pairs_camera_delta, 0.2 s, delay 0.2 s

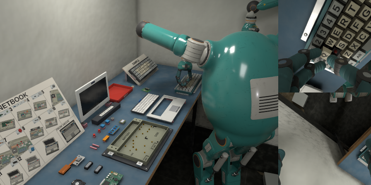R 660 -284 1483, 2 89 46, -97 13 -21, 126, tips 0 -75 146, 12 74 147, -12 74 147. L 278 -57 1515, -5 95 31, 100 5 1, 4, tips 0 12 146, 12 -13 147, -12 -5 146. Base. Camera 710, -2 -89 -46

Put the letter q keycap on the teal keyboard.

R: position x=+0 y=+0 z=+0 | L: position x=+0 y=+4 z=+4 rotation rx=+0.0 ry=+2.2 rz=+1.2 grip=+10 thumb thumb_x=+0 thumb_y=+6 thumb_z=+0 index index_x=+0 index_y=-5 index_z=+0 middle middle_x=+0 middle_y=-6 middle_z=+0
